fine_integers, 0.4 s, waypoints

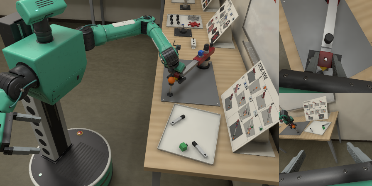R 404 -416 348, 62 65 -44, 67 -73 -12, 110. L 583 427 129, 11 55 -83, 98 -19 0, 33. Base. Camera 930 -722 938, -36 69 -63, 88 47 1
40382,-41611,34804,-21971,-7648,-12900,11000,58268,42733,12943,-20786,-17163,-6336,3339,0,0,0

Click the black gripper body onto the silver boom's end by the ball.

40417,-41578,34827,-21969,-7651,-12905,11000,58264,42747,13060,-20865,-17077,-6353,4739,-2,-5,-1
